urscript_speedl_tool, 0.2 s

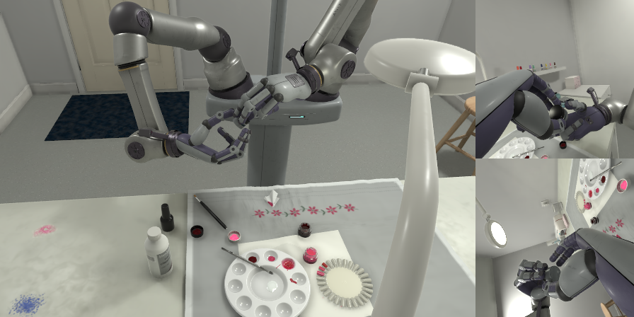R 2 402 659, 75 -63 20, 60 50 -63, 40, tips 16 23 137, 25 80 138, 5 80 138, -11 30 88. L 21 387 670, -70 71 -13, 42 55 72, 25, tips 17 -31 137, 24 -72 138, 5 -72 138, -11 -28 71. Camera 1372, 1 60 80, 100 -1 0

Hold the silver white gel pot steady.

speedl(in_tool([-0.004, -0.006, -0.002, 0.03, 0.18, -0.38]), a=5) # right
rq_move(156) # right
set_thumb([0.000, 0.000, 0.000]) # right
set_index([0.000, 0.000, 0.000]) # right
set_middle([0.000, 0.000, 0.000]) # right
set_ring([0.000, 0.000, 0.000]) # right
speedl(in_tool([0.000, 0.000, 0.000, 0.00, 0.00, 0.00]), a=5) # left
rq_move(231) # left
set_thumb([0.000, 0.000, 0.000]) # left
set_index([0.000, 0.000, 0.000]) # left
set_middle([0.000, 0.000, 0.000]) # left
set_ring([0.000, 0.000, 0.000]) # left
